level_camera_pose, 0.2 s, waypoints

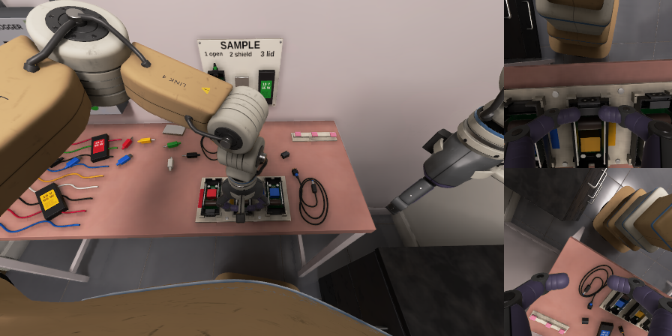R 272 320 162, 0 100 0, -86 0 -51, 42, tips 0 -30 131, 0 29 131. L -23 501 223, -2 100 -2, -100 -2 -2, 20, tips 0 20 130, 0 -16 130. Base. Head 9 54. Camera 526, 0 81 59, 100 0 0
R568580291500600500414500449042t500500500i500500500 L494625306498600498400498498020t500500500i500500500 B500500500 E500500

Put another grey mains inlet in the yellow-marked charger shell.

R568580291500600500414500449043 L494626306498600498400498498005t500495498i500508497
